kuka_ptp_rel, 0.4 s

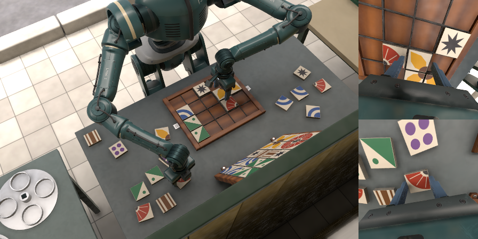R joints 65 43 -72 77 72 -85 19, 533 -283 21, 0 1 -100, -22 98 1, 55. L joints 85 26 -109 126 -108 76 12, 296 65 35, 2 1 -100, -100 0 -2, 70. Torso joints 421. Base. Camera 926 -475 1220, -44 23 -87, 51 86 -3

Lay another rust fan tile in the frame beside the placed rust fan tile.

R: PTP_REL {A1 1.17, A2 0.59, A3 0.69, A4 2.05, A5 0.55, A6 -2.09, A7 1.68}
R: GRIP(45.2)
L: PTP_REL {A1 1.28, A2 0.98, A3 1.10, A4 1.16, A5 1.67, A6 0.81, A7 -0.14}
